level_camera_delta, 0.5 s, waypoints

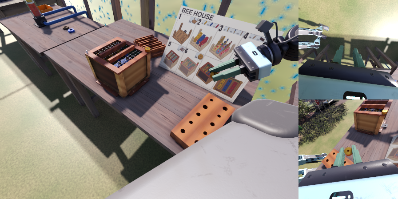R 211 279 326, -87 50 -1, -1 0 100, 23. L -503 164 43, 1 100 1, -67 0 75, 30. Base. Head -29 52. Camera 479, 0 78 62, 100 0 0

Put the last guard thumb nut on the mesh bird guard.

R312475475500440500496 L500500500
